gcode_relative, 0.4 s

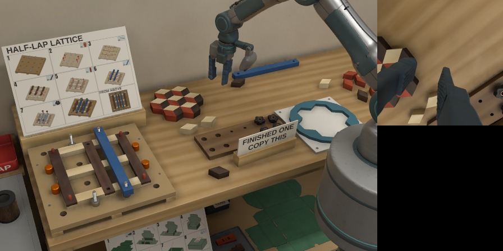R 650 203 126, 4 0 -100, -84 -55 -3, 37. Base. Camera -690 975 1077, 72 -34 -60, -41 -91 2

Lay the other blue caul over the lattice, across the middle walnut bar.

G91 G1 X58.3 Y-99.4 Z0.4 A0.5 B-0.5 C-11.6 S37.2
